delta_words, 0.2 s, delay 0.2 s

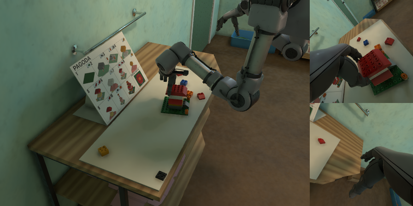R 402 591 1479, 6 100 8, -77 -1 63, 96, tips 15 -12 123, 26 105 124, 5 106 125, -16 106 122, -40 102 103. L 72 716 1093, -4 100 1, -17 0 -98, 60, tips 15 -10 124, 24 -85 125, 5 -85 125, -12 -43 55, -28 -40 51. Base. Camera 1583, 0 59 81, 100 0 0

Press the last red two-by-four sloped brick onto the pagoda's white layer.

R right 0t500500500i500500500r500500500 L left 1 up 3 tipright 1 open 4t501503500i500496500m500496500r500500500l500500500 B500500500
